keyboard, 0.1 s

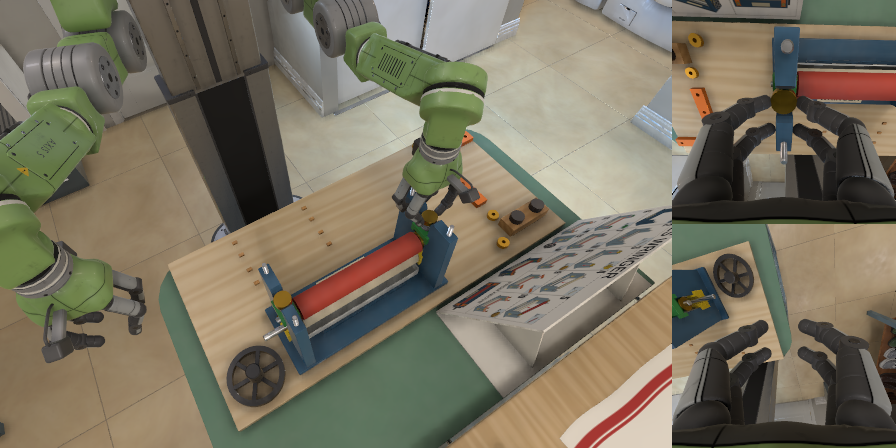R -323 537 196, 0 100 0, -94 1 -33, 33, tips 18 -25 147, 18 24 146, -18 24 147, -18 -24 146. L 143 605 431, 0 100 0, -86 0 -52, 26, tips 19 20 146, 18 -22 146, -18 -18 146, -18 19 146. Base. Camera 800, -2 83 55, 100 3 0

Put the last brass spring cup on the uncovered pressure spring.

R> x1 L> x15
